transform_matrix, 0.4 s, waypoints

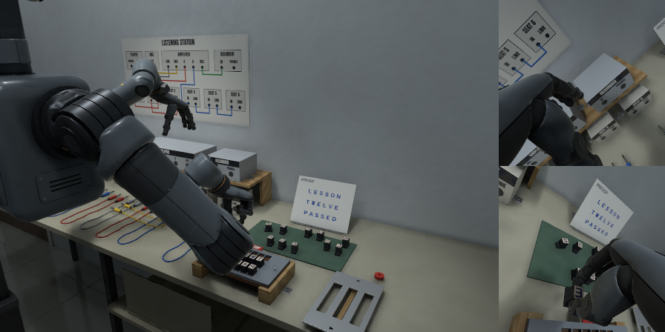R 520 -147 111, 1 -9 -100, 96 -28 4, 7, tips 16 30 124, 25 61 125, 6 45 67, -13 41 59. L 583 168 345, 0 0 -100, -100 0 0, 96, tips 17 13 122, 29 -106 123, 6 -107 125, -18 -107 121. Base. Camera -225 -776 607, 75 59 -31, 61 -79 -1
right matrix: 0.285 0.959 0.013 0.520 0.955 -0.282 -0.095 -0.147 -0.087 0.039 -0.995 0.111; gripper: 0.007; thumb: 0.016 0.030 0.124; index: 0.025 0.061 0.125; middle: 0.006 0.045 0.067; ring: -0.013 0.041 0.059
left matrix: 0.001 -1.000 -0.002 0.583 -1.000 -0.001 -0.001 0.168 0.001 0.002 -1.000 0.345; gripper: 0.096; thumb: 0.017 0.013 0.122; index: 0.029 -0.106 0.123; middle: 0.006 -0.107 0.125; ring: -0.018 -0.107 0.121
base: 0.000 0.000 0.000

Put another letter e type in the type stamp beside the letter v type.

right matrix: 0.211 0.972 -0.103 0.443 0.951 -0.229 -0.207 -0.172 -0.225 -0.054 -0.973 0.107; gripper: 0.000; thumb: 0.017 0.037 0.122; index: 0.024 0.054 0.123
left matrix: 0.002 -1.000 -0.001 0.583 -1.000 -0.002 0.000 0.168 0.000 0.001 -1.000 0.345
